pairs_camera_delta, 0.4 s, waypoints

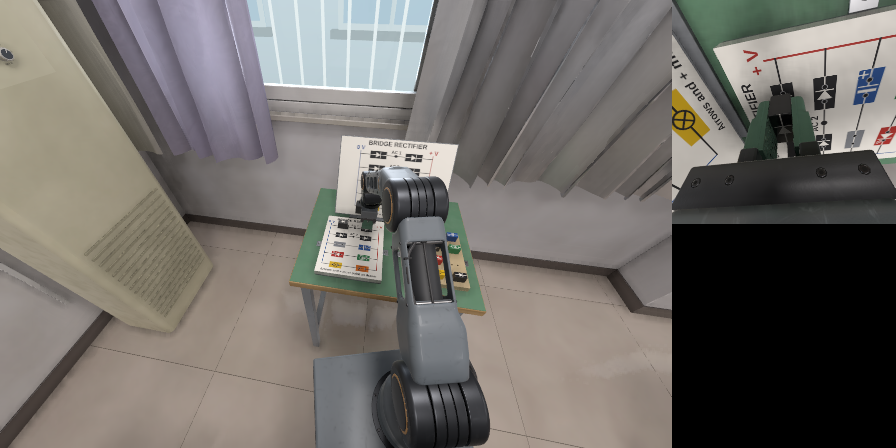R 117 -3 892, 0 68 73, -17 72 -67, 18. Base. Camera 1529, 0 -68 -73

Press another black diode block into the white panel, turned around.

position x=+0 y=+7 z=+7 grip=-9 | base forward=+0 left=+0 turn_left=+0.0
